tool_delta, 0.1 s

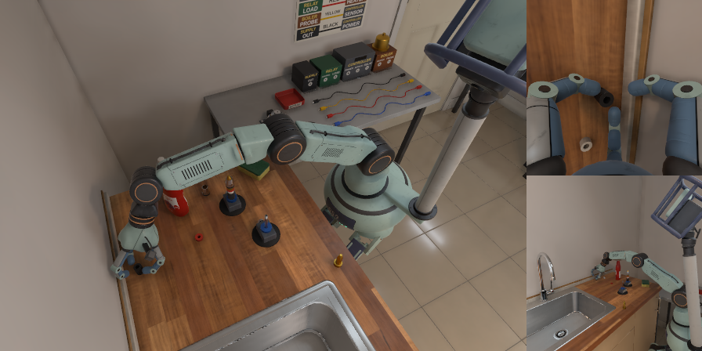R -341 805 360, -26 85 -46, -96 -27 4, 40, tips 0 -28 132, 24 14 132, -24 14 133. Base. Camera 834, 0 76 65, 100 0 0

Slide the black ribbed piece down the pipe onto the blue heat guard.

R498499504500500500499t500500500i499499500m500500500 B500500500
